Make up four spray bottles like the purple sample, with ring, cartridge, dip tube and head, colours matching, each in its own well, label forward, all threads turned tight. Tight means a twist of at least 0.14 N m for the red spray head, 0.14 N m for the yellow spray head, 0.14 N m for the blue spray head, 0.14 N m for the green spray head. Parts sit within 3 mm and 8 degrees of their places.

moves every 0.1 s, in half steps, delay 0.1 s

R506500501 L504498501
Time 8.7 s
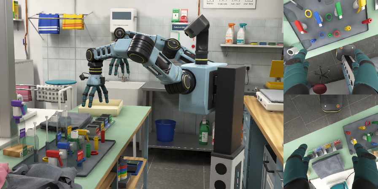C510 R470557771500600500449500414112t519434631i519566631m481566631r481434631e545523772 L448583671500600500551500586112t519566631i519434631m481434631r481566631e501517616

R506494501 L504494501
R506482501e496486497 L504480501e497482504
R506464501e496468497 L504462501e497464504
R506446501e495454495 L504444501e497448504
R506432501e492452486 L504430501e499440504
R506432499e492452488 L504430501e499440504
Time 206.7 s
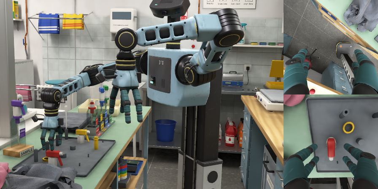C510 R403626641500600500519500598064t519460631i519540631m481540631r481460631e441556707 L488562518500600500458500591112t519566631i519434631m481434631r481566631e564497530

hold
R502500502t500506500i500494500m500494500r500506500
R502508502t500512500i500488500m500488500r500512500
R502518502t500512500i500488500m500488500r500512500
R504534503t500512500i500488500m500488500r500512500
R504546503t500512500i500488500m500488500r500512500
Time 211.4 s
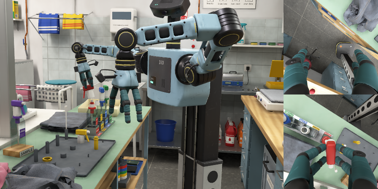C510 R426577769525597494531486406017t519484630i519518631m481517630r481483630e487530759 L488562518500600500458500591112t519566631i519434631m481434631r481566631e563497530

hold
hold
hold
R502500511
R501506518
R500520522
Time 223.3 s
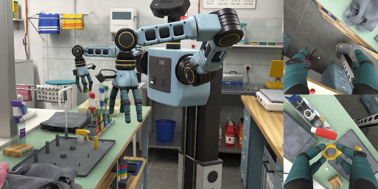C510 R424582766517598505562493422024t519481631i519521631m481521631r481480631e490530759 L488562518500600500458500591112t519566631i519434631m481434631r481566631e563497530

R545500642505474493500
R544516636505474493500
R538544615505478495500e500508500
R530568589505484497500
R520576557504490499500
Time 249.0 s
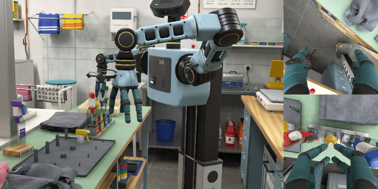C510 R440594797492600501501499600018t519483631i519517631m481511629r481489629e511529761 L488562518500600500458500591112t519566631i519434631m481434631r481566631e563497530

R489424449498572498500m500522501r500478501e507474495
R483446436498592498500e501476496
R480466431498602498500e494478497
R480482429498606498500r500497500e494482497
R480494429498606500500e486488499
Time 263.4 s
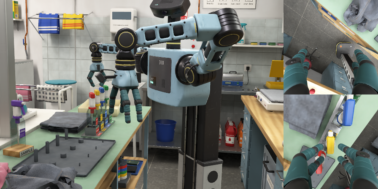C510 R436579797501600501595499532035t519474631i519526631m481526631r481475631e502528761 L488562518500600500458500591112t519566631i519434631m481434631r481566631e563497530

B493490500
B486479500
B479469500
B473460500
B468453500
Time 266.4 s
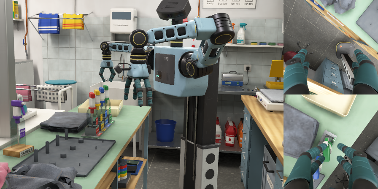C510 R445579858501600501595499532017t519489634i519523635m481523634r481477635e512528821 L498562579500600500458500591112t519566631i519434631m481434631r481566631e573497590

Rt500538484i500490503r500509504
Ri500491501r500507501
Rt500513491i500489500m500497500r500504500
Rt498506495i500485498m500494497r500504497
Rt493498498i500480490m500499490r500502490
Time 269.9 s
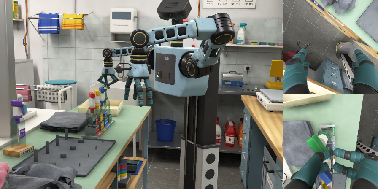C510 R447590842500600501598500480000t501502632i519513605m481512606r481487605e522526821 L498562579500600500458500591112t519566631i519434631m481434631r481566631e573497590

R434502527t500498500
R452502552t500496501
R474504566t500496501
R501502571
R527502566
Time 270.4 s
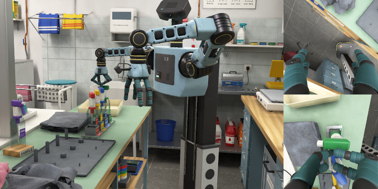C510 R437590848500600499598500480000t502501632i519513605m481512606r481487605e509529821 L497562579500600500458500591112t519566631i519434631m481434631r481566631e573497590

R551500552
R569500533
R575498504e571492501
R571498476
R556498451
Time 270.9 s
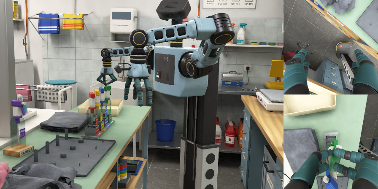C510 R447590856500600500598500480000t501498633i519513605m481512606r481487605e514528821 L498562579500600500458500591112t519566631i519434631m481434631r481566631e573497590

R537498434
R509498426
R482500430t499502500
R458500443t499503500
R438500462e450510505
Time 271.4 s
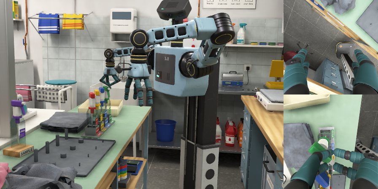C510 R451590844500600501598501480000t501500633i519513605m481512606r481487605e524526821 L498562579500600500458500591112t519566631i519434631m481434631r481566631e573497590

R430500491t500501500e436514505
R430502518t500498500e428520503
R443502544t500494502
R462504562t500494502
R491502572t500497501
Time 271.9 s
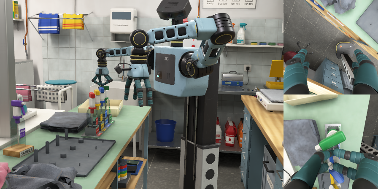C510 R438590845500600500598500480000t501502632i519513605m481512606r481487605e512528821 L498562578500600500458500591112t519566631i519434631m481434631r481566631e573497590

R520502571t500497500
R546500557t500498500
R564498540
R566498518t500501500
R558498503t500502500
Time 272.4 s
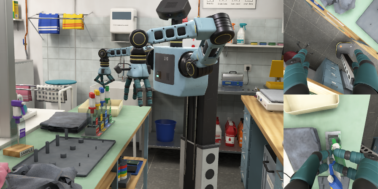C510 R443591856500600500598500480000t501498633i519513605m481512606r481487605e510529821 L498562579500600500458500591112t519566631i519434631m481434631r481566631e573497590

R540498495t500503499
hold
Rt500503498
Rt500503499
Rt500503499
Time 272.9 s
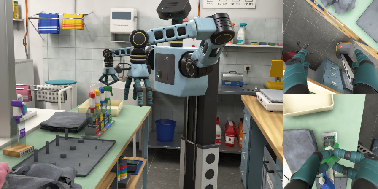C510 R449591856500600500598500480000t501499632i519513605m481512606r481487605e517527821 L498562579500600500458500591112t519566631i519434631m481434631r481566631e573497590

hold
hold
hold
R504484499
R503468496e502500500
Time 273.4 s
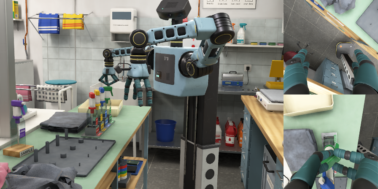C510 R449591856500600500598500480000t501501632i519513605m481512606r481487605e517527821 L498562579500600500458500591112t519566631i519434631m481434631r481566631e573497590

R498448487500504500500e504496499
R488438475500512500500
R476446453500524500500t500499500
R462462430500534500500
R453478414500542500500
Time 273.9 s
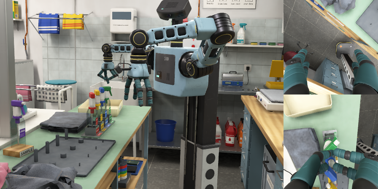C510 R447582852500600500596500473000t501502632i519513605m481512606r481487605e517526821 L498562579500600500458500591112t519566631i519434631m481434631r481566631e573497590

R448486407500546500500
R448492407498548500500
R450498407498546500500e465508500
R456516417498542502500
R462534430500536502500
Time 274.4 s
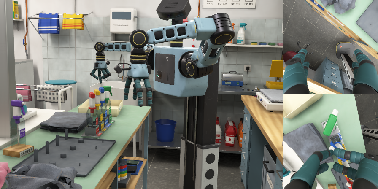C510 R436580834500600501583500444000t501501632i519513605m481512606r481487605e512524821 L498562579500600500458500591112t519566631i519434631m481434631r481566631e573497590

R476550453
R492556478
R519542508
R543524530498502500500
R566508528
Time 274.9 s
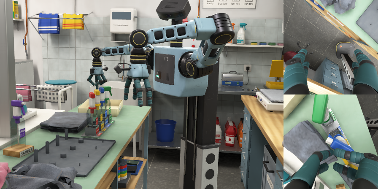C510 R433589827500600501575500434000t501501632i519513605m481512606r481487605e509526821 L497562579500600500458500591112t519566631i519434631m481434631r481566631e573497590

R579502512
R577500480e570488497
R564500451500500500500e562492495
R537498430
R508500422
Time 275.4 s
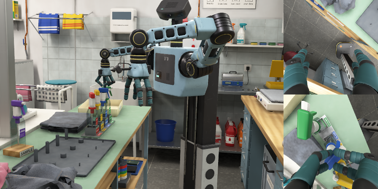C510 R446590826500600501575501434000t501499632i519513605m481512606r481487605e521523821 L498562579500600500458500591112t519566631i519434631m481434631r481566631e573497590

R472500430t500502500
R445500445t499502499
R427500474
R424502506t499500500
R436500539
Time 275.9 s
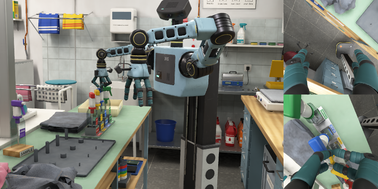C510 R439590816500600500575500434000t502503631i519513605m481512606r481487605e516524821 L498562578500600500458500591112t519566631i519434631m481434631r481566631e573497590

R458502563t499496501
R490502575e492510501
R522502577t500496501e520502502
R552502560t499496501e546496502
R573500536
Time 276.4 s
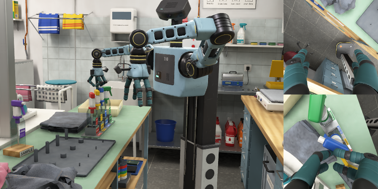C510 R434590827500600500575500434000t501500632i519513605m481512606r481487605e509526821 L497562579500600500458500591112t519566631i519434631m481434631r481566631e573497590

R579500500t499500500
R573500469t500502500
R554500441t500503499
R526500425t500504499
R492500423t500503499
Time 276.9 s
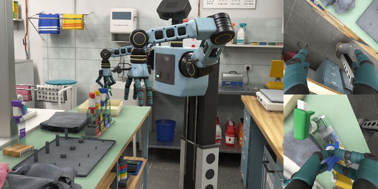C510 R446590825499600501575501434000t501498633i519513605m481512606r481487605e521523820 L498562579500600500458500591112t519566631i519434631m481434631r481566631e573497590

R461500434e460512505
R437500458
R425500486
R429500522
R442500548t500498500
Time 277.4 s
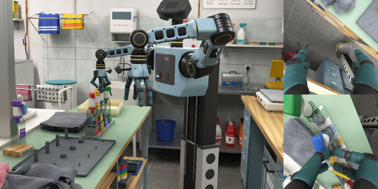C510 R438590816500600500575500434000t501503631i519513605m481512606r481487605e514524821 L498562578500600500458500591112t519566631i519434631m481434631r481566631e573497590

R471502570t500498500
R502504578t500497501
R536502572t500495501
R561502556t500496501e553492502
R568500529t500497501
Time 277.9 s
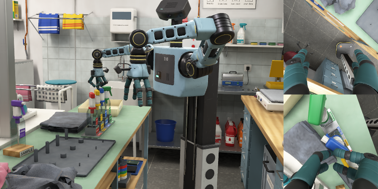C510 R435591828501600500575499434000t501500632i519513605m481512606r481487605e509525821 L497562579500600500458500591112t519566631i519434631m481434631r481566631e573497590

R564498506t500501500
R543498496t500501500
hold
Rt500503499
hold
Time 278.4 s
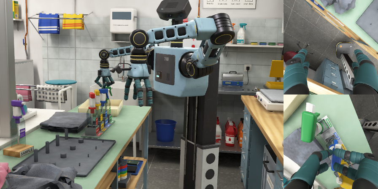C510 R444591830500600500575500434000t501498633i519513605m481512606r481487605e519523821 L498562579500600500458500591112t519566631i519434631m481434631r481566631e573497590

R504498499t500504499
hold
hold
hold
hold
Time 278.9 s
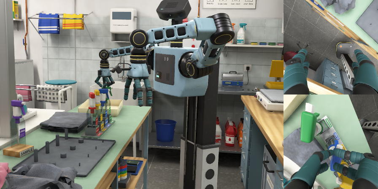C510 R444591830500600500575500434000t501500633i519513605m481512606r481487605e519523821 L498562579500600500458500591112t519566631i519434631m481434631r481566631e573497590

R502482498
R503464496t500502499
R497446485500504500500
R485436469500510500500t499500500
R467446437500522500500t500499500
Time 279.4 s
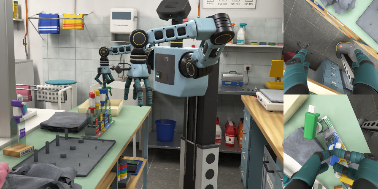C510 R443586829500600500574500433000t501502632i519513605m481512606r481487605e519523820 L498562579500600500458500591112t519566631i519434631m481434631r481566631e573497590

R450464409500530500500e453504502
R437482387500538500500t500499500e433516502
R433494380500540500500
R439510389500538502500
R450530407498532502500
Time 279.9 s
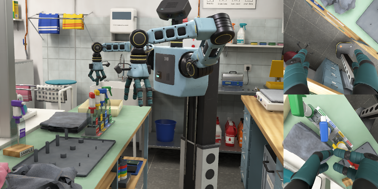C510 R432580810500600501558500418000t501501632i519513605m481512606r481487605e510523821 L498562579500600500458500591112t519566631i519434631m481434631r481566631e573497590

R469548437
R489556470
R515544505500504500500
R540526528
R562510530
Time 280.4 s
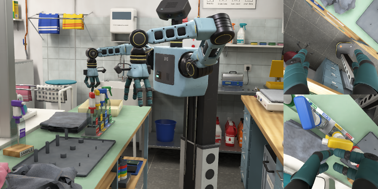C510 R428589802500600500548500412000t501500632i519513605m481512606r481487605e502526820 L497562579500600500458500591112t519566631i519434631m481434631r481566631e573497590

R574502516
R576500487
R566500459e551490501
R544500437
R518500426t500503499
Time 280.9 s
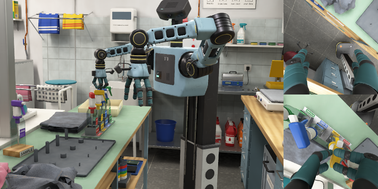C510 R441590801500600501548501412000t501499633i519513605m481512606r481487605e513521820 L498562579500600500458500591112t519566631i519434631m481434631r481566631e573497590

R487500428498500500500
R458500439
R438500462
R427500489
R431500520
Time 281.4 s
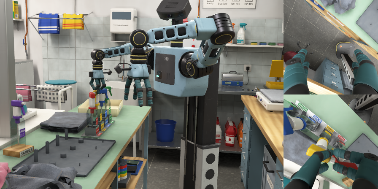C510 R436590790500600500548500412000t502502632i519513605m481512606r481487605e506523820 L498562578500600500458500591112t519566631i519434631m481434631r481566631e573497590

R445500547t499498501
R470502566t499496501
R494502576
R526502570
R552502558t500496501e558482507
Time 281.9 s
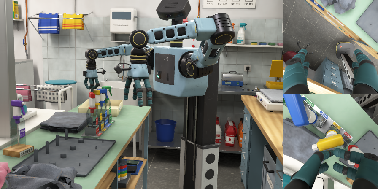C510 R427590799500600500548500412000t501502632i519513605m481512606r481487605e500526819 L497562578500600500458500591112t519566631i519434631m481434631r481566631e573497590

R572500531e568478504
R579500504t500499500e569482502
R570500472t500501500
R554500447
R527500430t500503499
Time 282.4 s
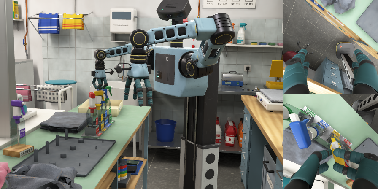C510 R440590803499600500548501412000t501497633i519513605m481512606r481487605e513522820 L498562579500600500458500591112t519566631i519434631m481434631r481566631e573497590

R502500425t500504499
R472500432
R447500448t499504498
R431500475
R428500505t499500499
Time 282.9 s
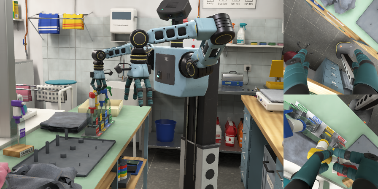C510 R437590790500600500548500412000t502502632i519513605m481512606r481487605e508522820 L498562579500600500458500591112t519566631i519434631m481434631r481566631e573497590

R439500536
R455502559t499496501
R483502572
R511502575t499497501e528494505
R541502564t499497501
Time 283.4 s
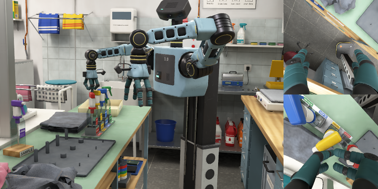C510 R427591798500600500548500412000t501503631i519513605m481512606r481487605e500525819 L498562578500600500458500591112t519566631i519434631m481434631r481566631e573497590

R562500548t499496502
R567500522t500498501
R560498503
R542498493
Rt500502499
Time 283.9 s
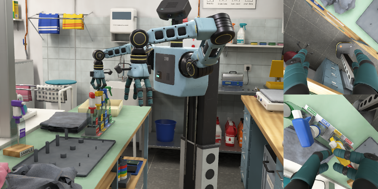C510 R438591805499600500548500412000t501498633i519513605m481512606r481487605e511522820 L498562579500600500458500591112t519566631i519434631m481434631r481566631e573497590

Rt500503499
hold
Rt500503499
Rt500503499
Rt500503498
